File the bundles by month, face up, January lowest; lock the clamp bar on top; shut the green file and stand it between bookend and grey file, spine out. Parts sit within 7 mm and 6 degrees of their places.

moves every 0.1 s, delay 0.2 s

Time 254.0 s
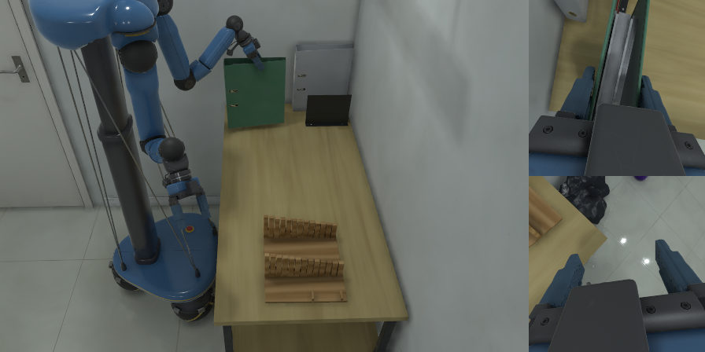C543 R453759478531573439443463427094e403758574 L501760723550586505510500400055e417756685

B502505500
B502505500
B501505500
B502505500
B502505500
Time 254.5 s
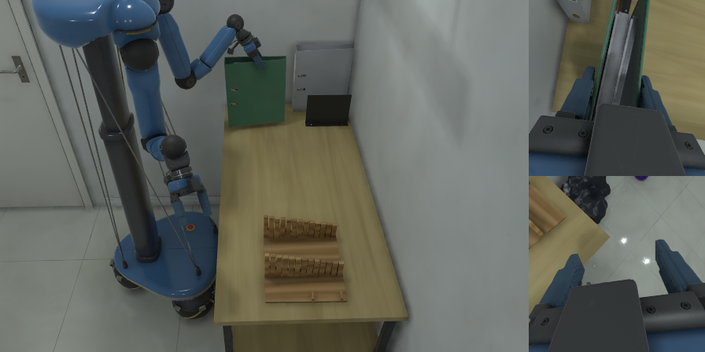C543 R454759481531573439443463427094e404758577 L502760726550586505510500400055e418756688

B502505500
B501505500
B501505500
B502505500
B502505500
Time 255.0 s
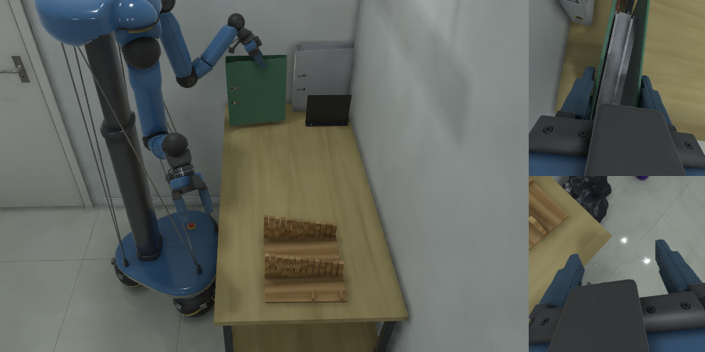C543 R455759484531573439443463427094e405758580 L503760729550586505510500400055e419756691

B502505500
B501504500
B501504501
B501504501
B501504500
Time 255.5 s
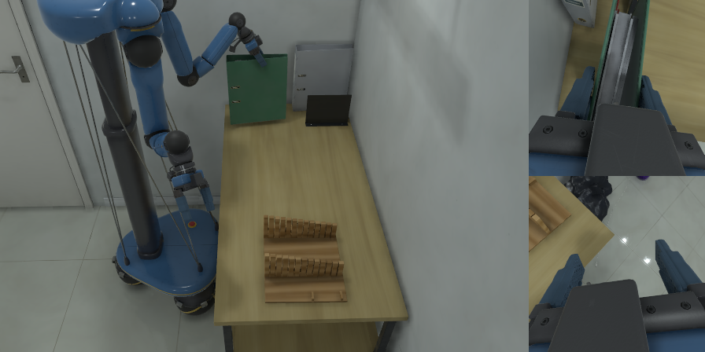C543 R456759487531573439443463427094e406758583 L504760732550586505510500400055e419756694

B501504499
B501504500
B502503500
B501503500
B501503500
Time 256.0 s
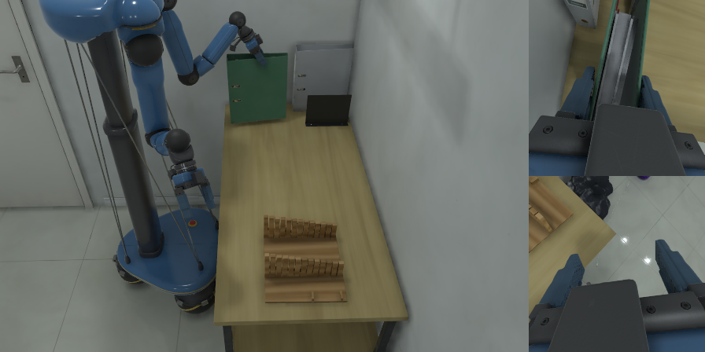C543 R456759489531573439443463427094e406758585 L504760734550586505510500401055e420756696

hold
B501502500
hold
B500502500
hold
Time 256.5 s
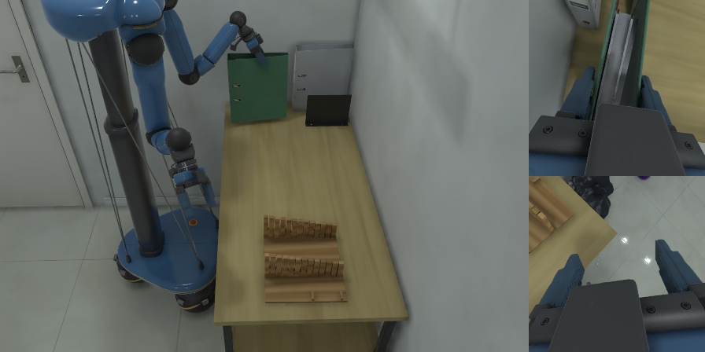C543 R457759490531573439443463427094e407758586 L505760735550586505510500401055e420756697

hold
hold
hold
B501501500
hold
